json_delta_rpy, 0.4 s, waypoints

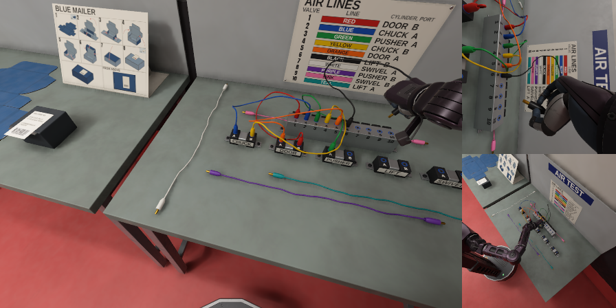R 560 -420 194, 36 -59 -73, 91 39 14, 4, tips 14 27 91, 15 48 92, 6 38 52, -8 36 47, -18 35 42. Base. Head 0 50. Camera 128 -3 535, 64 0 -77, 0 -100 0

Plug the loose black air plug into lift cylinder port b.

{"arm": {"position": {"x": -20.0, "y": -70.0, "z": -40.0}, "rotation": {"roll": -14.1, "pitch": -2.4, "yaw": 5.5}, "grip": 0.00, "thumb": {"thumb_x": 0.9, "thumb_y": 15.9, "thumb_z": -8.9}, "index": {"index_x": 3.5, "index_y": -14.0, "index_z": -9.1}, "middle": {"middle_x": 0.0, "middle_y": -0.9, "middle_z": 0.9}, "ring": {"ring_x": -0.1, "ring_y": 0.2, "ring_z": 0.0}, "little": {"little_x": 0.5, "little_y": -0.9, "little_z": 0.9}}, "base": {"forward": 0.8, "left": -0.2, "turn_left": 0.0}, "head": {"pan": 0.1, "tilt": 0.1}}
